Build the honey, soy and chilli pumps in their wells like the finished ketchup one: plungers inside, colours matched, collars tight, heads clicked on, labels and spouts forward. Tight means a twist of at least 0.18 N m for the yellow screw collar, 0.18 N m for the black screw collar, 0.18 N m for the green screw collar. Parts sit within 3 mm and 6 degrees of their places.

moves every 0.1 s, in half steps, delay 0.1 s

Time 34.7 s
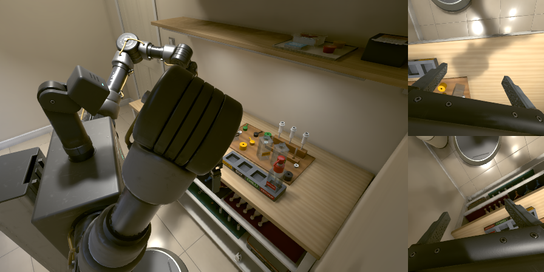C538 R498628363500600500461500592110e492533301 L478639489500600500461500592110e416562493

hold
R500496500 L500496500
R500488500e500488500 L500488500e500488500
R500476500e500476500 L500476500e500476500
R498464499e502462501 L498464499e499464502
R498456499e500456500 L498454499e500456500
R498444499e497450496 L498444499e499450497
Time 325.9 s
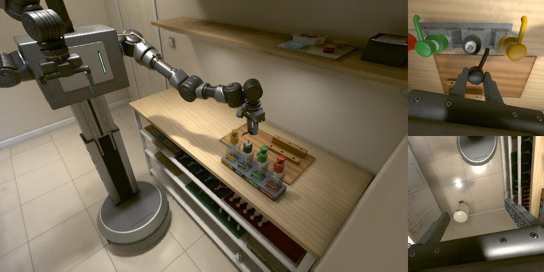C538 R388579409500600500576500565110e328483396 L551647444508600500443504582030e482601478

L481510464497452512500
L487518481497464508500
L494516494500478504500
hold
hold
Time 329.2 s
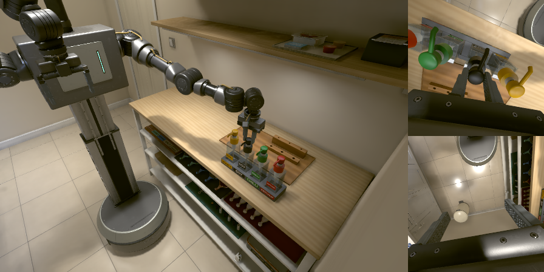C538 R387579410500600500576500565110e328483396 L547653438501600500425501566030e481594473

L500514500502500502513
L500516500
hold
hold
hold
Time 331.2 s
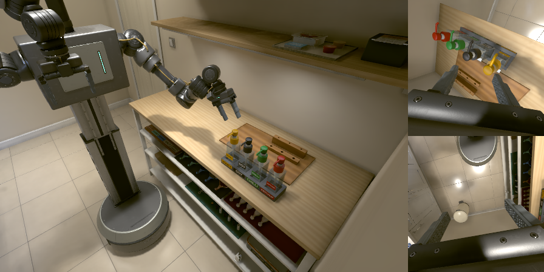C538 R388579409500600500576500565110e328483396 L527629451545583468438555557070e473631510

L458500523493498485500
L477502510
L492500503500500498500
hold
hold
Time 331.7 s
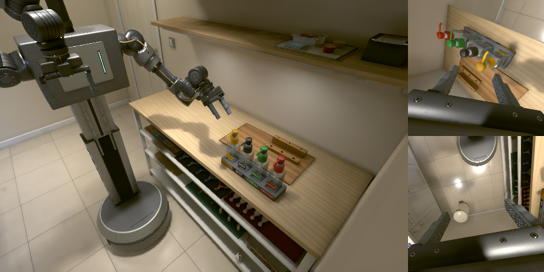C538 R388579409500600500576500565110e328483396 L519629455553578466443562554070e471635523

hold
hold
hold
hold
hold
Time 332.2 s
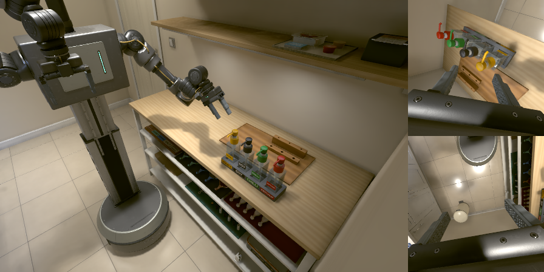C538 R388579410500600500576500565110e328483396 L519629455553578466443562554070e471635523

hold
hold
hold
hold
hold
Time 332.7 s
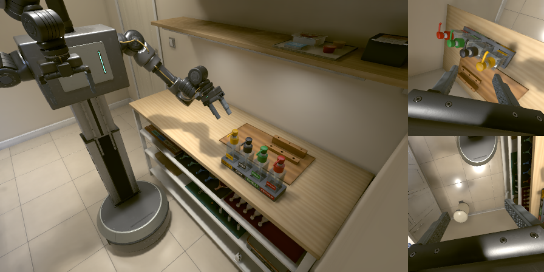C538 R388579409500600500576500565110e328483396 L519629455553578466443562554070e471635523

done
